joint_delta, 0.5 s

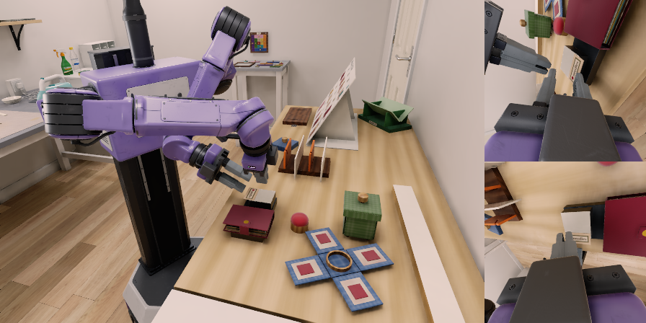R joints 105 12 74 79 -28 -82 50, 479 77 902, -22 35 -91, 46 -79 -41, 3. L joints 132 -13 51 119 -67 -105 99, 431 53 878, 75 46 -47, -40 -25 -88, 33. Torso joints 659. Base. Camera 961 -382 1303, -68 56 -47, 66 75 -5

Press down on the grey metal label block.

R477483498478487518472503 L500501500501500501501499 B500500500
